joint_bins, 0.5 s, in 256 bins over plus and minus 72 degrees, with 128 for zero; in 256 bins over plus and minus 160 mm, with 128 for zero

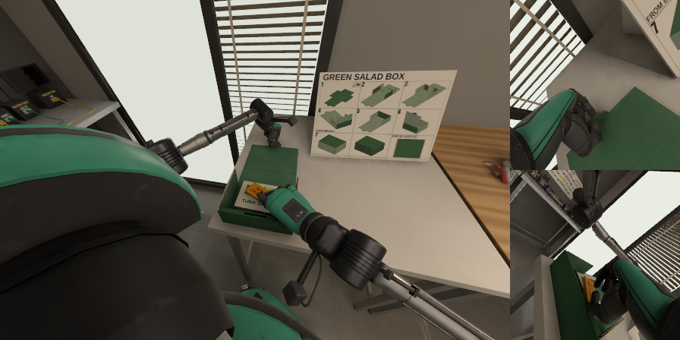R joints 54 25 -84 124 23 -34 20, 283 196 946, 23 50 -83, 5 85 53, 0, tips 17 35 102, 19 58 107, 6 43 74, -10 40 66, -22 39 60. L joints 41 52 -33 82 43 -66 33, 583 405 865, -8 -2 -100, -95 -29 8, 0, tips 18 -36 106, 19 -51 108, 7 -45 63, -10 -42 56, -22 -42 51. Torso joints 278. Base. Head 41 42. Camera 100 55 1334, 49 49 -72, 66 -75 -6

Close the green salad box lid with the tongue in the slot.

128 128 128 128 128 128 128 26 129 128 128 128 128 128 128 128 128 128 128 128 128 128 128 120 137 133 147 121 130 141 0 128 128 128 128 128 128 128 128 128 128 128 128 128 128 128 128 128 128 128 128 128
